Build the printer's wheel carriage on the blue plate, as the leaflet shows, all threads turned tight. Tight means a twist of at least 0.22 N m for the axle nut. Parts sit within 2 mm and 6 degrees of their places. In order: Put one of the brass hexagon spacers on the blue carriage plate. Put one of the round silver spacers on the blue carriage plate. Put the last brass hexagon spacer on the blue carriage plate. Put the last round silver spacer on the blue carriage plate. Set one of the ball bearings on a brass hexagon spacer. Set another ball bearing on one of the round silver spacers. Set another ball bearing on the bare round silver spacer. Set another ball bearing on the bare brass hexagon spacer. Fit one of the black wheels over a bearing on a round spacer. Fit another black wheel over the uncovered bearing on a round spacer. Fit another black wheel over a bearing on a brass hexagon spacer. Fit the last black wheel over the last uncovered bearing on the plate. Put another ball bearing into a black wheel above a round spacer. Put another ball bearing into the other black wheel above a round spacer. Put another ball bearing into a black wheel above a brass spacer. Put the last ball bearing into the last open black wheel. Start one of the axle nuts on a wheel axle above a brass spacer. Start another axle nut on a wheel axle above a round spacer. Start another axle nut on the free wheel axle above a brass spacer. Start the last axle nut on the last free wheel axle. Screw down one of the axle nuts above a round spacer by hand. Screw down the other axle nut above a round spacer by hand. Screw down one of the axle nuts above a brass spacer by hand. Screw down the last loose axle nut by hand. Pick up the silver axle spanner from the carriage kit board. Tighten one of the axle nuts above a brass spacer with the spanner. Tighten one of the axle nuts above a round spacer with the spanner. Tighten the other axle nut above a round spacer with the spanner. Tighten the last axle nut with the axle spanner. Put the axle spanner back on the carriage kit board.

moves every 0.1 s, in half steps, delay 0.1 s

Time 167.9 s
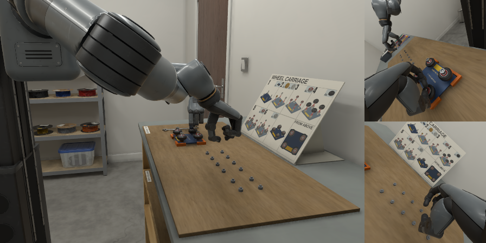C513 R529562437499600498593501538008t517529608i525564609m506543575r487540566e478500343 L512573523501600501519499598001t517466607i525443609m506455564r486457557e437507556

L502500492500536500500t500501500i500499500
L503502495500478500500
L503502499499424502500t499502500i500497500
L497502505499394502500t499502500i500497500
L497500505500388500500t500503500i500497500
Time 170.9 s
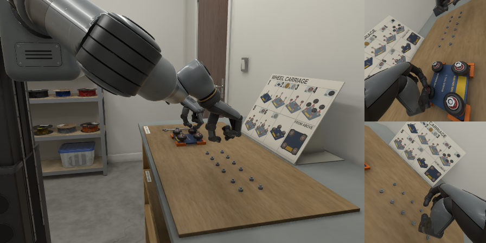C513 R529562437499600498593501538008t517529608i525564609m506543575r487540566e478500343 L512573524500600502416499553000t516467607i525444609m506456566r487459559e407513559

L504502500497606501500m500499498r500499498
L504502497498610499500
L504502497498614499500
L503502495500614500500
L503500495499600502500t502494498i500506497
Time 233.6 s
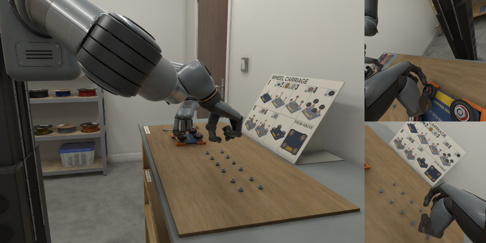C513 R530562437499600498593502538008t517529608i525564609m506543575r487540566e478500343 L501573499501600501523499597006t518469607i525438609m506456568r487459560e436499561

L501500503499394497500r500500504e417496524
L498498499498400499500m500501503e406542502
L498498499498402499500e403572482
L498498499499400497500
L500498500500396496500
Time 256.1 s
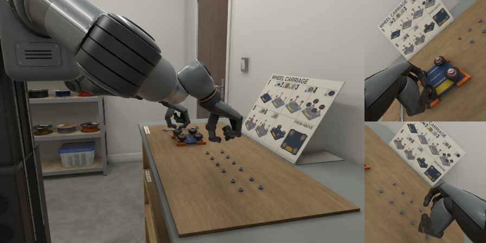C513 R529562437499600499593501538008t517529608i525564609m506543575r487540566e478500343 L496573521500600502400500492001t516467607i525443609m506456570r487460562e387524545

L503504499500606500500
L503504499499596502500t503490496i499509494m500500497r500499497
L502504501499590502500
L504504502500588500500
L502504501498588499500i499509495m500499498r500499499e562492503
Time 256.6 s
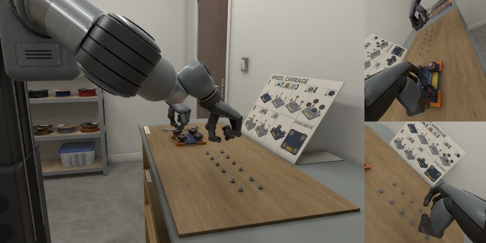C513 R529562437499600498593501538008t517529608i525564609m506543575r487540566e478500343 L497573520501600502433499574000t516467607i525443608m506456566r487459558e402494568

L502502501497594501500
L501502498497602501500
L502504496499610502500
L502504496499614502500
L500504496500614500500
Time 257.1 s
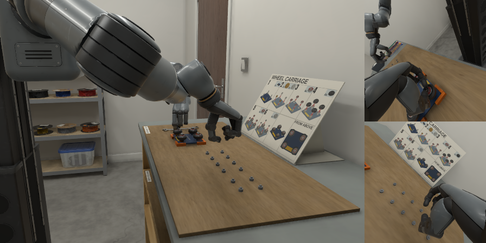C513 R529562437499600498593501538008t517529608i525564609m506543575r487540566e478500343 L497573519502600500518499598001t516466607i525443609m506455564r487458557e421498566

L500504496500614500500
L499502497500604500500t502494498i500507497
L502502496499566502500t501498499i500502499
L502504496502516501500t500501500i500499500
R500500500 L504504497500456500500t499502500
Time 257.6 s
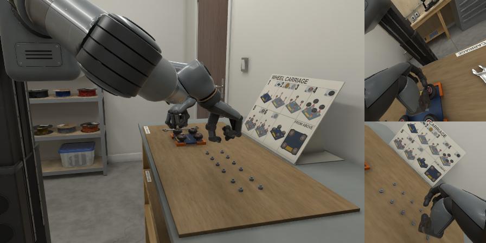C513 R529562437499600498593501538008t517529608i525564609m506543575r487540566e478500343 L496573518501600499583500555001t517466607i525443609m506455564r487458557e439502558

L503504499500410500500t499503500i500498500e447490528
L503500504500390500500t499503500i500497500
L502498505500386500500t500502500
L500498504498386499500i500497500m500501502r500501502
L501500503498388499500t501500500m500500506r500501505
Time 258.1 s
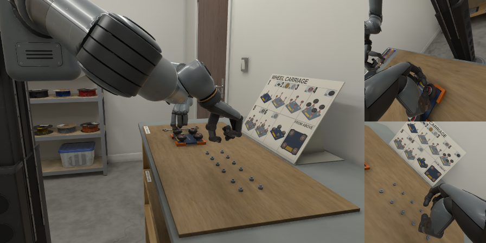C513 R530562437499600498593502538008t517529608i525564609m506543575r487540566e478500343 L497573519501600501514499599006t516470607i525440609m506455564r487458557e425500564

L501500503499392497500m500501507r500502506
L501500503501398498500m500501507r500501506
L500498500498404499500m500500505r500501505e428504498
L499498497496412498500r500500503
L497500496499412497500m500500502e422574463
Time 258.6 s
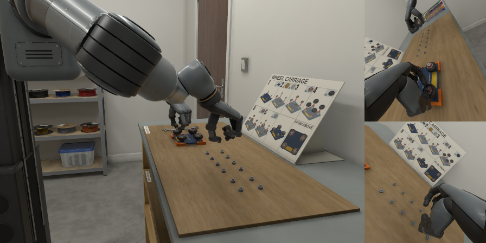C513 R530562437499600498593502538008t517529608i525564609m506543575r487540566e478500343 L497573520500600501428499569006t517470607i525438609m506456573r487460565e405494568

L497500496501406498500m500500501
L499498502501398498500i500502500m500500501r500500501
L500498504502392496500i500505500
L498498504501394498500
L498498499503432499500i500505500
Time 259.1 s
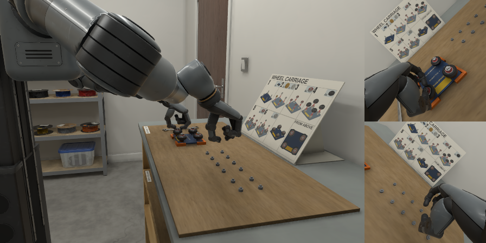C513 R529562437499600498593502538008t517529608i525564609m506543575r487540566e478500343 L497573521500600501401500486005t517470607i525441609m506456575r487460567e388520550

L501498498503472499500i499505500
Li500501500
L499502502t501497499i500501498m500500499r500500499
Lt501493498i500504497m500500497r500500497
Lt501491496i499507495
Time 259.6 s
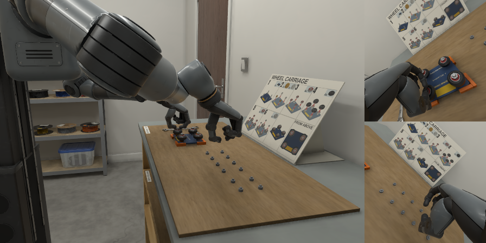C513 R529562437499600498593502538008t517529608i525564609m506543575r487540566e478500343 L496573521500600501406501465003t517469607i525444609m506456574r487460566e387529540

L500500500500508500500t501491497m500500497r500500497
L501502503500548500500t501490496i499509495m500500497r500500497
L501502503500588500500m500500497r500500497
L501502503500604500500t503491497m500500497r500500497
L502502501499606502500m500500497r500500497
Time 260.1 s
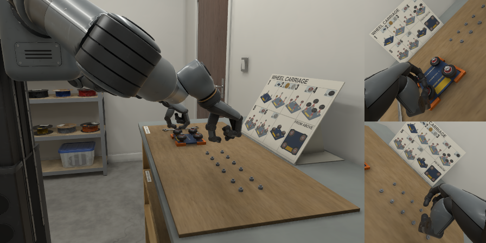C513 R529562437499600499593501538008t517529608i525564609m506543575r487540566e478500343 L497573520500600502400500507001t516468607i525444608m506456569r487460562e387520550

L502502501499598502500
L504502502500590500500m500500497r500499497
L503502504500588500500e574438528
L503502504500588500500
L504502502497590501500m500499498r500499499
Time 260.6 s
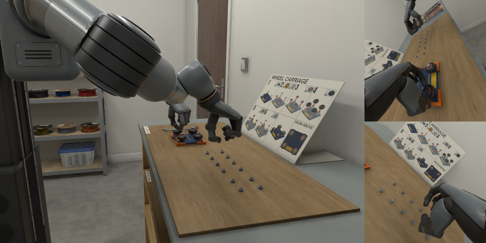C513 R529562436499600499593501537008t517529608i525564609m506543575r487540566e478500343 L497573520502600502448499586001t517468607i525444609m506456565r487459557e408493569

L504502500497598501500
L504502500499608502500
L504502497500614500500
L504502497500614500500t501492497i499508496r500499500
L504502497499582502500t501497498i500504498
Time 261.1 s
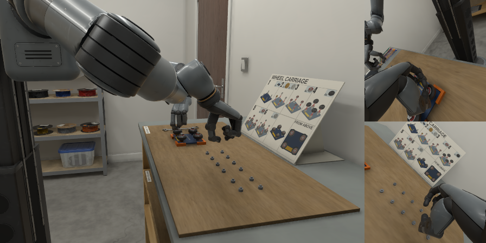C513 R529562437499600498593501538008t517529608i525564609m506543575r487540566e478500343 L496573519502600500541499591002t517467607i525444609m506455564r487458557e428501563

L505502496499538502500t500501500i500499500r500501500
L505502498500480500500r500501500
L504504500502426501500t499503500i500498500
L502502505502396501500i500497500e422476531
L499500506500386500500t500502500
